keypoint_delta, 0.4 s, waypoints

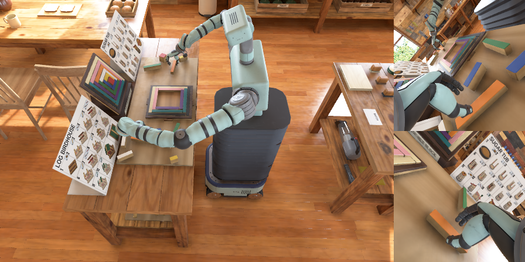R -167 1193 1455, 0 100 0, -99 0 12, 34, tips 13 16 105, 18 62 105, 4 62 105. L -305 1176 865, 0 100 0, -22 0 -98, 34, tips 12 -16 105, 18 -62 106, 3 -63 105. Base. Camera 2048, -1 80 60, 100 1 0

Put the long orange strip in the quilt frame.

R500500500t500499500m500499500 L494517487497499495501500503t500501500i500500500m500500500 B500500500
